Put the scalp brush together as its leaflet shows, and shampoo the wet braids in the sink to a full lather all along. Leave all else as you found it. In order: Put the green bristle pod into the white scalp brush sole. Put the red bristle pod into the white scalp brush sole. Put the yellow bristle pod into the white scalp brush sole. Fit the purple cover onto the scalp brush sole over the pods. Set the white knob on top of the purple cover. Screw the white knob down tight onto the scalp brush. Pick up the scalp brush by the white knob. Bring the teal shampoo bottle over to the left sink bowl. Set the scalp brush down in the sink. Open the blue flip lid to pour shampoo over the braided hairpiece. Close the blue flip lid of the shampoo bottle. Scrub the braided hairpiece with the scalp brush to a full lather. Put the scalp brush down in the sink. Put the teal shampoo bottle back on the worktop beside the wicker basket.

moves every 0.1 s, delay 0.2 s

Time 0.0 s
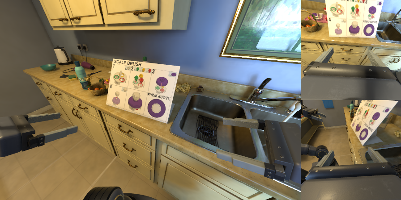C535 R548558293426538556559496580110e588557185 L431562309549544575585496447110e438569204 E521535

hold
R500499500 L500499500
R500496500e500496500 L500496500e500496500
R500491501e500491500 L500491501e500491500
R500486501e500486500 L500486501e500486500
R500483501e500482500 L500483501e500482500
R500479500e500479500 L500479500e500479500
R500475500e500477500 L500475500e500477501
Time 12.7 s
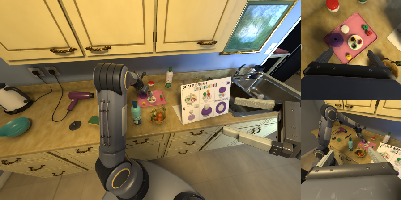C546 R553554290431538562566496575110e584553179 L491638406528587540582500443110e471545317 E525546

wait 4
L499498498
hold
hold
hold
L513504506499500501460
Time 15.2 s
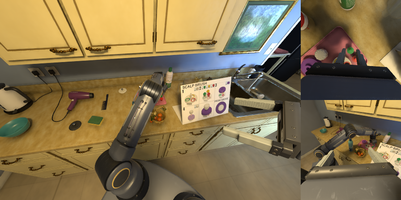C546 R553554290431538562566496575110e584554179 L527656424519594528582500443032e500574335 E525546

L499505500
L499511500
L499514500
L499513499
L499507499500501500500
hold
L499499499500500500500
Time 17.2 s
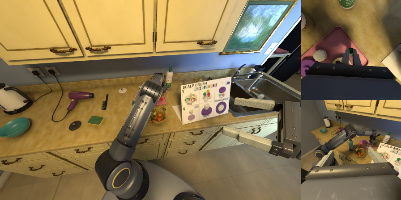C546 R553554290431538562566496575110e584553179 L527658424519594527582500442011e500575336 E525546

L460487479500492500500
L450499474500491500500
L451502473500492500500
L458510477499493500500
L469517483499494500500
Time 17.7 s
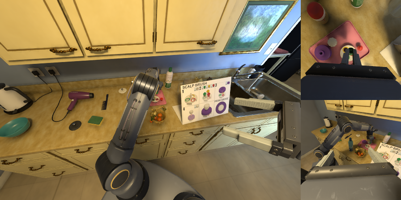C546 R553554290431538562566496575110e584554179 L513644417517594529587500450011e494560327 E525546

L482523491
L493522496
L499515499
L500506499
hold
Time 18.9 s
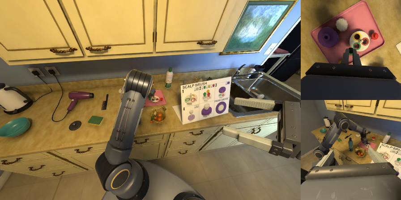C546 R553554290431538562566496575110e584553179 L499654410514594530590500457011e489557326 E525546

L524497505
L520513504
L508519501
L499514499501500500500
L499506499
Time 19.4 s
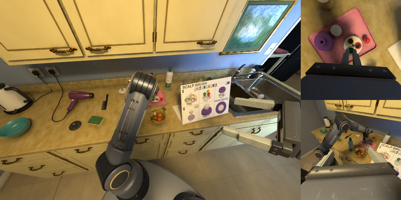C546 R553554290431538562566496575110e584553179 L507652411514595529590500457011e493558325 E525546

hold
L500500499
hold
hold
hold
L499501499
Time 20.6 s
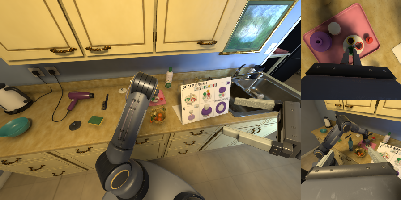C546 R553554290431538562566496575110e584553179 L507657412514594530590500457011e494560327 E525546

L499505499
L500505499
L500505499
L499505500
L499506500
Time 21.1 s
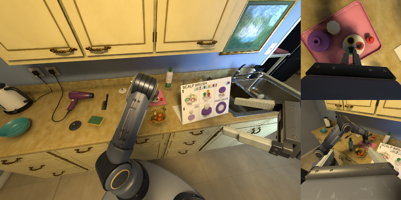C546 R553554290431538562566496575110e584553179 L507660411514594530590500457011e494561328 E525546

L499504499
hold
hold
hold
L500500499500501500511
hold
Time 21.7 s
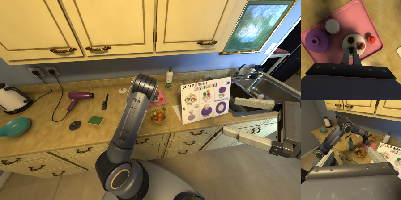C546 R553554290431538562566496575110e584553179 L507662411514594530590500457011e494562329 E525546

hold
hold
L499497500
L499487500
L500475500500500500510
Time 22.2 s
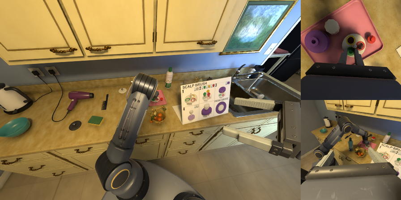C546 R553554290431538562566496575110e584553179 L507662411514594530590500456022e494562329 E525546

L506469500498502501500
L513470501496505502500
L528481505492510505500
L539495507488514508500
L541507506487515508500
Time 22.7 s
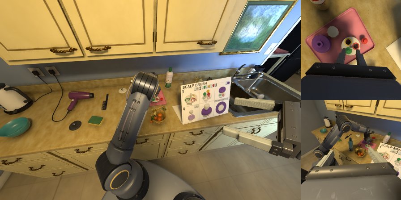C546 R553554290431538562566496575110e584553179 L509651412514595527588500453032e495559326 E525546

L535512505489513507500
L518514502494508504500
L507516500
L500511499
hold
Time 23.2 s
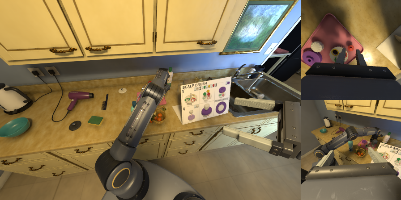C546 R553554290431538562566496575110e583554179 L527655415505600506576500435032e503579336 E525546

L499500500
hold
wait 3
L500505499
L500511499
L499515499
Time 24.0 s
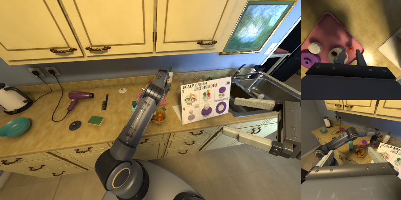C546 R553554290431538562566496575110e584554179 L527657415506600507576500435032e503580337 E525546

L499513500
L499508499
hold
hold
L499499499500500500477
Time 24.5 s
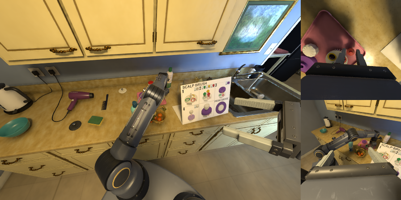C546 R553554290431538562566496575110e584553179 L527663415506600507576500435032e504583338 E525546

hold
hold
hold
hold
hold
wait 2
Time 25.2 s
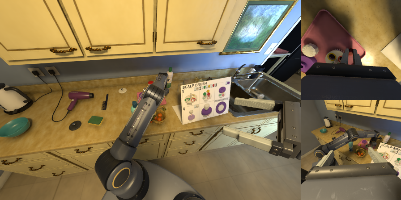C546 R553554290431538562566496575110e584554179 L527663415506600507576500435014e504582338 E525546

L499499499500500500497
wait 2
L499487500
L499476500501501500500
L496477498501508500500
L493487497500516500500
L490495497499521500500
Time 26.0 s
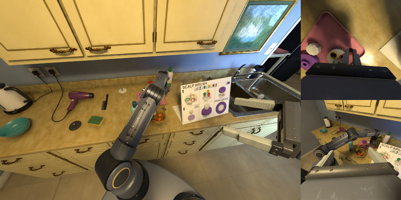C546 R553554290431538562566496575110e584553179 L527660415506600507576500435011e503580337 E525546

L489498497500524500500
L489500497500526500500
L489500497500526500500
L488500497500526500500
L489500496500525500500
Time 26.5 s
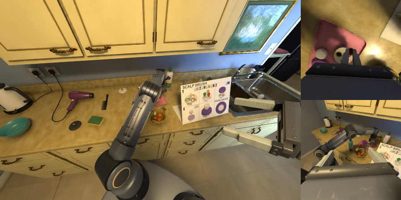C546 R553554290431538562566496575110e584554179 L523655414508600505547500411011e499577338 E525546

L489500496499524500500
L490500497499521500500
L493500498500514500500
hold
hold
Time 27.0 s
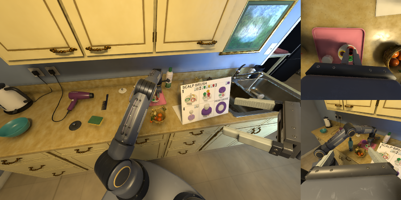C546 R553554290431538562566496575110e584553179 L517655413509600500505500400011e494575339 E525546

L500499499500500500500
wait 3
L499500500
L499503500
L499505500500500499500
L500505499
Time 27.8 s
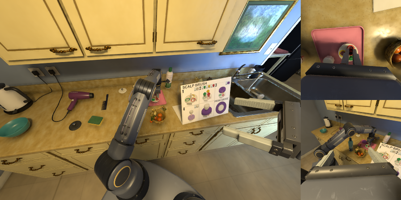C546 R553554290431538562566496575110e584554179 L517656412509600500500500400011e493575339 E525546

L499505499
L499505499
L499505499
L500504499
L499504499
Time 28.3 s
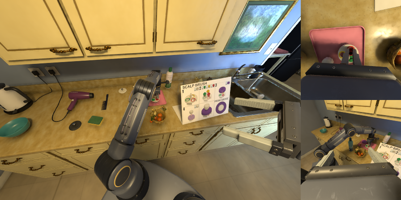C546 R553554290431538562566496575110e584553179 L517659413510600500500500400011e493576340 E525546

L499505499
L499505500
L499505500
L499504499
hold
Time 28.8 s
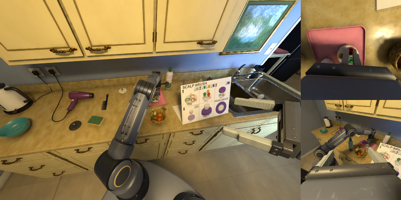C546 R553554290431538562566496575110e584553179 L517661412510600500500500400011e493577341 E525546

hold
hold
L499499500500500500511
hold
L499500499
hold
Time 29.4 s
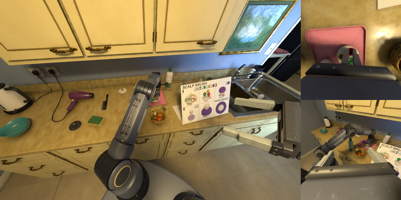C546 R553554290431538562566496575110e584553179 L517663413510600500500500400011e493578341 E525546

hold
hold
L499492499
L499479499
L498469499501499500510e501488493
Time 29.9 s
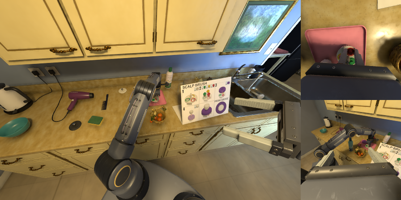C546 R553554290431538562566496575110e584553179 L517663412510600500500500400022e493578341 E525546

L495466497500496500500
L489473494500490500500
L482485493500481500500
L478496491500476500500
L476500490500474500500
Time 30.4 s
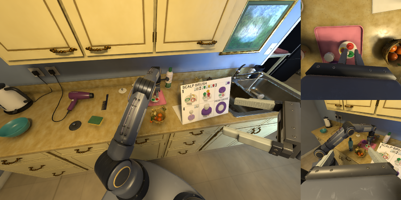C546 R553554290431538562566496575110e584554179 L515650412509600501506500400026e492571337 E525546

L475501490500474501500
L476500490500474500500
L476500490499474500500
L475500489499474500500
L474501489500474501500
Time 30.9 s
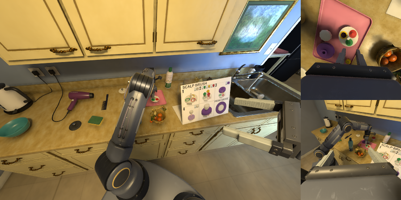C546 R553554290431538562566496575110e584553179 L503649407508600505550500413032e490563332 E525546

L475501489500474501500
L477502490500475500500
L478505491500476500500
L483510493500482500500
L491516496
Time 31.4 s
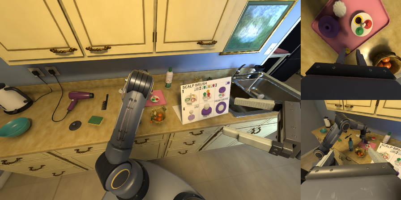C546 R553554290431538562566496575110e584553179 L492650403505600507581500441032e490558327 E525546

L496516498
L499509499500500500500
L500503499
hold
hold
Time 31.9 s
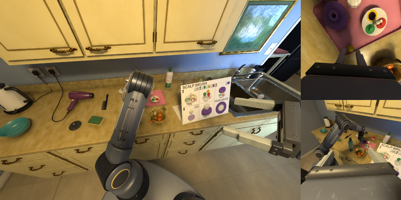C546 R553554290431538562566496575110e584553179 L486656400504600508591500459032e490559328 E525546

hold
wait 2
L499505500
L499511500
L499515500
L500513499
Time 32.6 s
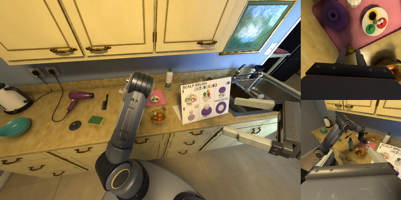C546 R553554290431538562566496575110e584553179 L486658401504600508591500459032e491560329 E525546

L500507499
L499502499500500500500
hold
L499499499500500500477
hold
hold
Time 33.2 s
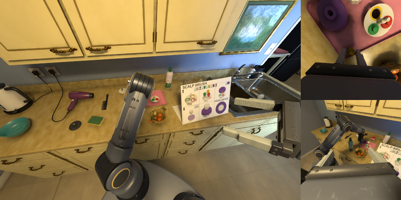C546 R553554290431538562566496575110e584553179 L486663401503600508591500459032e491562331 E525546

hold
hold
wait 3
L500499500500500500497
hold
hold
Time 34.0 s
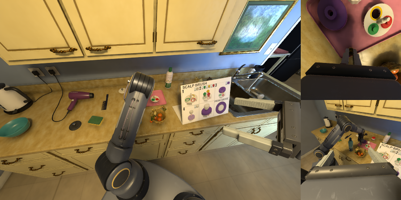C546 R553554290431538562566496575110e584553179 L486663401503600508591500459011e491562330 E525546

L499500499
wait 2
L499485499
L500470499
L502457501
L506455504500499500500
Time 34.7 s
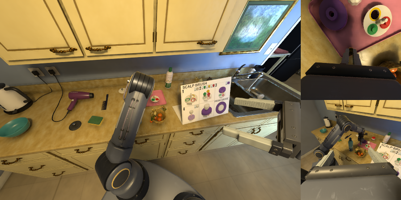C546 R553554290431538562566496575110e584553179 L486659401503600507591500459011e491561330 E525546

L519470516500495500500
L534487528500492500500
L543500535499490500500
L543503536500490500500
L536510530500492500500
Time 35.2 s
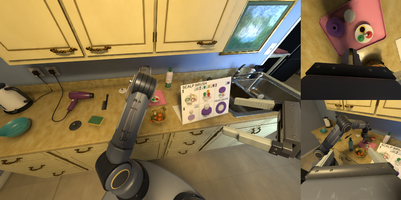C546 R553554290431538562566496575110e584553180 L494645407503600508594500465011e493561329 E525546

L526517521500494500500e516543519
L514523512e515534510
L507524504501499499500e511520504
L500516500
L499506499
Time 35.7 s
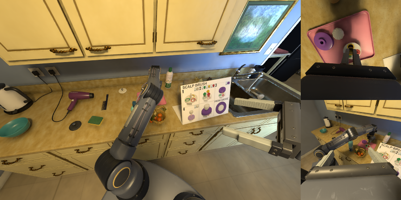C546 R553554290431538562566496575110e584554179 L510651420501600507597501477011e501582339 E525546

hold
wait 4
L499500499
L499503498
L498505498
L499505499
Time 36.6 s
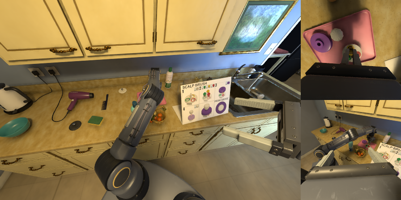C546 R553554290431538562566496575110e584554179 L510656421502600508597500477011e502583339 E525546

L499505499
L499505499
L499505499
L499505499
L500505499
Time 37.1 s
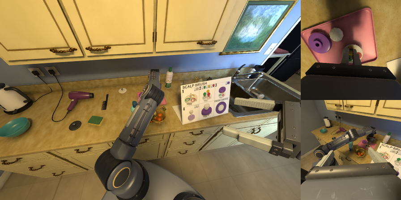C546 R553554290431538562566496575110e584554179 L510659421502600508597500477011e503584339 E525546

L500506499
L499506499
L499505499
L499503499
hold
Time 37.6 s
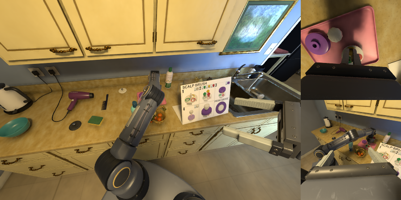C546 R553554290431538562566496575110e584554179 L510661421502600508597500477011e503585340 E525546

hold
L499500500500500500511
hold
hold
hold
L499497499
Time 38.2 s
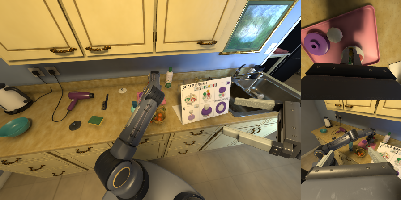C546 R553554290431538562566496575110e584554179 L510663421502600508597500477011e503586340 E525546

L499488499
L499477499500500500526
L496468500501499500500
L490466502502498500500
L476477506506496499500
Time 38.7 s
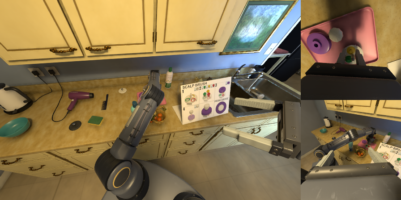C546 R553554290431538562566496575110e584554179 L510659421502600508597500477036e503584339 E525546

L463492510511493499500
L453500513513491498500
L453502513513491498500
L457506512512492499500
L466511509510494499500
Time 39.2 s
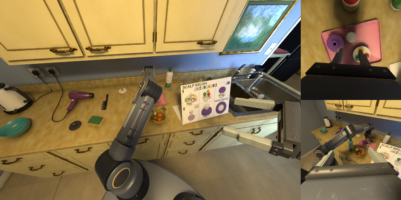C546 R553554290431538562566496575110e584554179 L497650425502598521599500486048e499574336 E525546

L481515505
L492516501502498500500
L500511500
L500505499
hold
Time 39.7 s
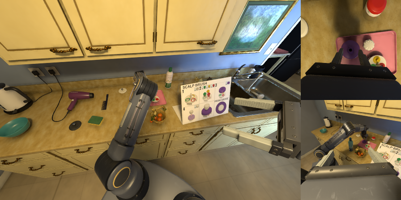C546 R553554290431538562566496575110e584553179 L483656429502594534600500495048e495572337 E525546

hold
hold
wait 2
L499505499
L499511500
L499514500
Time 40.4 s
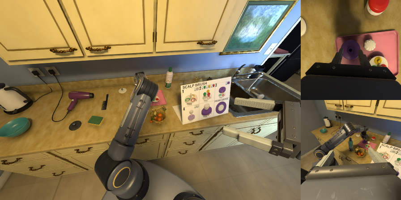C546 R553554290431538562566496575110e584553179 L483657429501594534600500496048e495573337 E525546

L499512500e503508504
L499508499
hold
hold
L500499499500501500472
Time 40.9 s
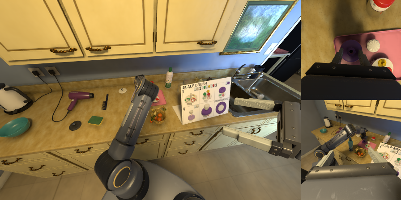C546 R553554290431538562566496575110e584554179 L482663429501594534600500496048e496576339 E525546

hold
hold
hold
hold
hold
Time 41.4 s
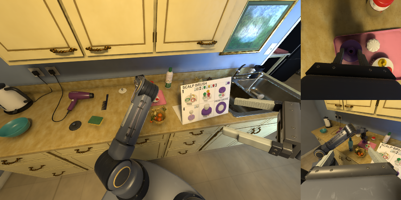C546 R553554290431538562566496575110e584554179 L482663429501594534600500495036e496576339 E525546

hold
hold
L500487499500500500493
L500474499500500500504
L500460499
L501458498500501500500
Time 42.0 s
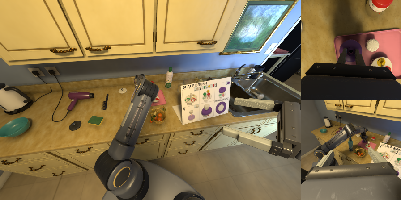C546 R553554290431538562566496575110e584554179 L482662429501594534600500495026e496576338 E525546

L509467494500507500500
L519483489500514500500
L527494484500519500500
L531499482500521500500
L529501483500520500500
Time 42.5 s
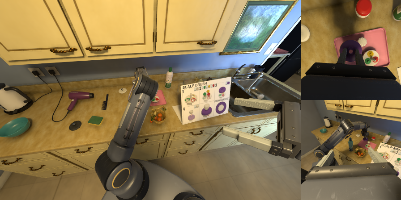C546 R553554290431538562566496575110e584554179 L486646427505594534599500485026e495567333 E525546

L523501486500516499500
L514501491500510499500
L505500496500505500500
hold
hold
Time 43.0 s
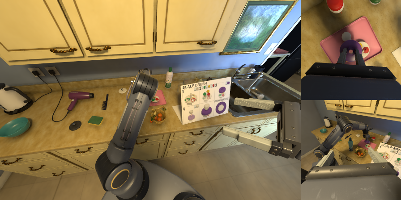C546 R553554290431538562566496575110e584553179 L499646420515594531590500456026e494562329 E525546

hold
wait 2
L509499495
L519499490
L525500487
L523502487
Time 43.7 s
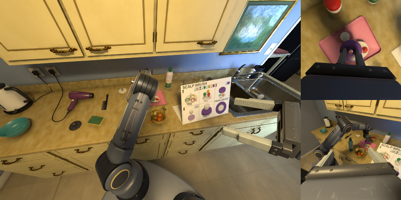C546 R553554290431538562566496575110e584554179 L501646419515594531589500455026e495562329 E525546

L517506490
L508511495
L502513498
L499512499
L499510499
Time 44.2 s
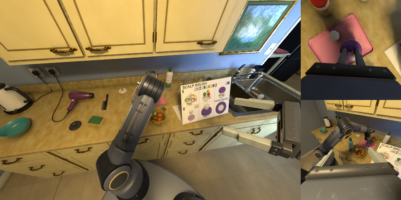C546 R553554290431538562566496575110e584554179 L511649415515594531589500455026e500562325 E525546

L499509499
L500509499
L499508500
L499509499
L499508499
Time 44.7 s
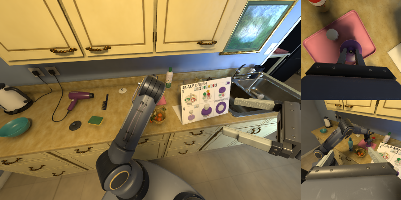C546 R553554290431538562566496575110e584554179 L511655415515594531589500455026e501564327 E525546

L499505499
hold
hold
L499499499500500500514
hold
hold
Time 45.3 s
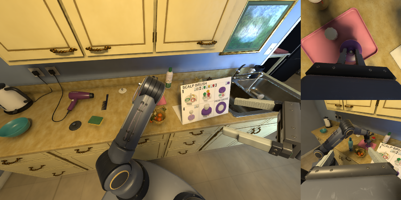C546 R553554290431538562566496575110e584554179 L511658415515594531589500455026e501565328 E525546

hold
hold
hold
L500494500500500500522
L500484500
L496478505500499500500
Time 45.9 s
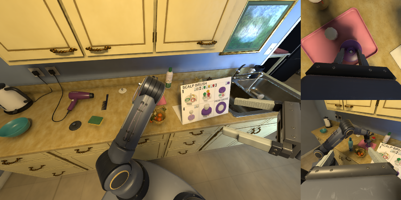C546 R553554290431538562566496575110e584554179 L511658414515594531589500455047e501565328 E525546

L491478514500497500500
L485486526500494500500
L480496536500493500500
L479504538500493499500
L481510534500493499500
